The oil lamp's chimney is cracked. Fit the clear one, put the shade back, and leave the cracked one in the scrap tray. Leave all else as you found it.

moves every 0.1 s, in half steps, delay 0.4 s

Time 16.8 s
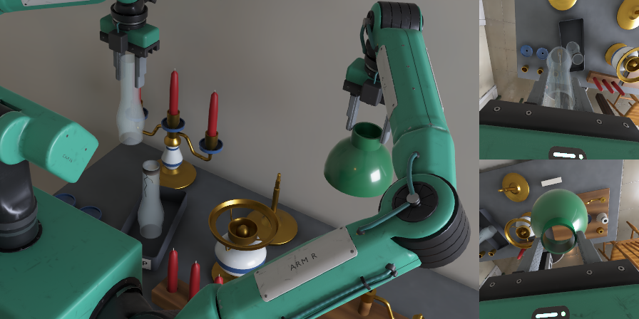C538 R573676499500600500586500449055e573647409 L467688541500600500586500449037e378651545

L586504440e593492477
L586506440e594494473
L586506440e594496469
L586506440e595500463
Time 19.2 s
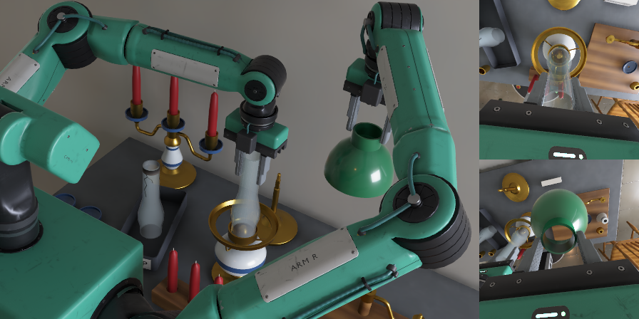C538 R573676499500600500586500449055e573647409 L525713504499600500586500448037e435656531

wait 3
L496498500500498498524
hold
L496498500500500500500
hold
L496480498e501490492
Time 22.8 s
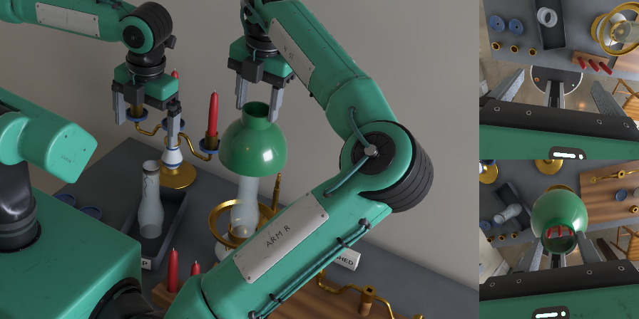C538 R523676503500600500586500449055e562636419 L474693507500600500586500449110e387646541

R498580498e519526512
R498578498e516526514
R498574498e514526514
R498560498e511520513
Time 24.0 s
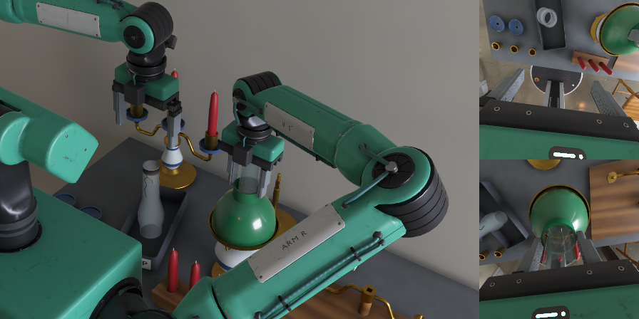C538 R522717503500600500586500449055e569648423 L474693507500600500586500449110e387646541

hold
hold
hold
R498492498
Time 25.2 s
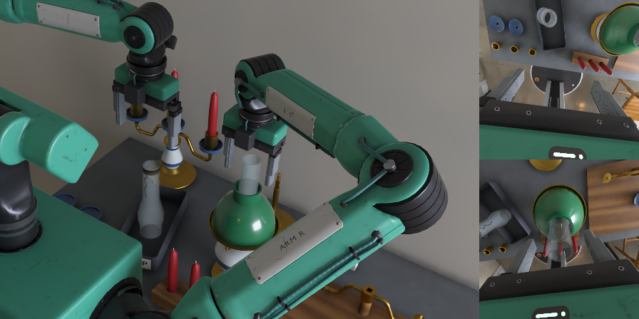C538 R523702503500600500586500449079e566642420 L474693507500600500586500449110e387645541

R538506396e537532406
R538514396e537542406
R533516405e532544413
R528514419e525542426
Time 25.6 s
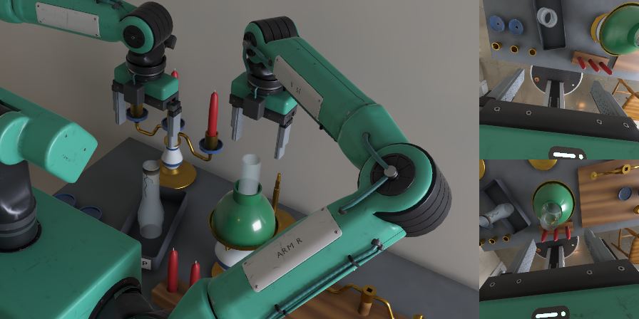C538 R527686493500600500586500449079e569641406 L474693508500600500586500449110e387645541

R516508452e513526457
hold
hold
hold
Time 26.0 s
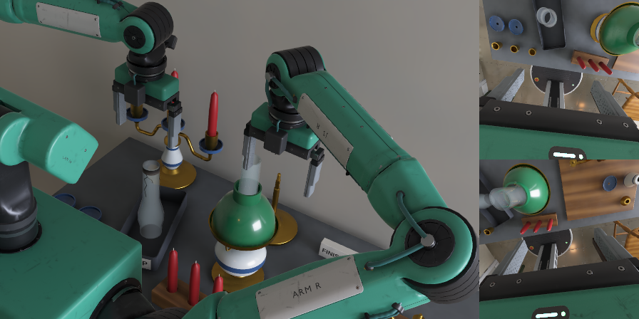C538 R535689472500600501586500449110e576650387 L474693507500600500586500449110e387645541

hold
hold
R496498498
R496498498
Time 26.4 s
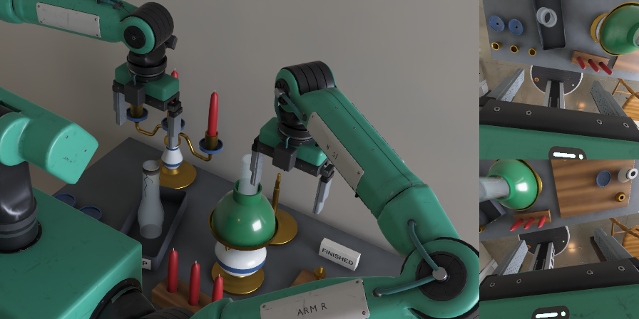C538 R537690468500600500586500449110e576651385 L474693507500600500586500449110e387646541

hold
hold
hold
hold
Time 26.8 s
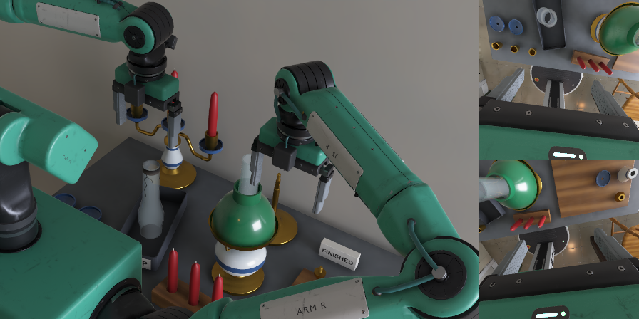C538 R537690468500600500586500448110e576651385 L474693507500600500586500449110e387645541

hold
hold
hold
hold
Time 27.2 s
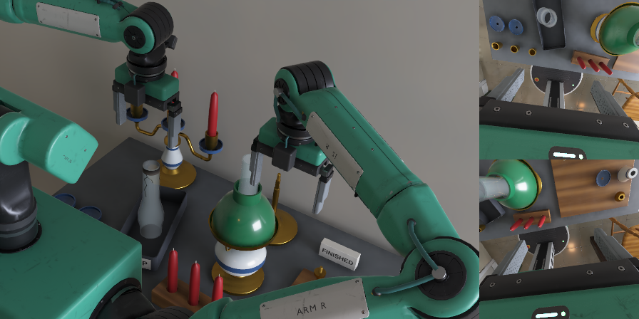C538 R537690468500600500586500448110e576651385 L474693507500600500586500449110e387645541

hold
hold
hold
hold
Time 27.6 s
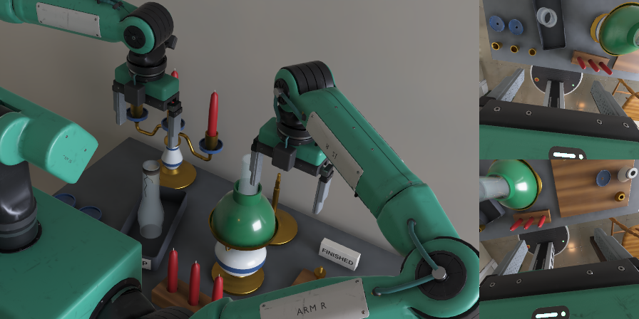C538 R537690468500600500586500449110e576651385 L474693507500600500586500449110e387645541

done
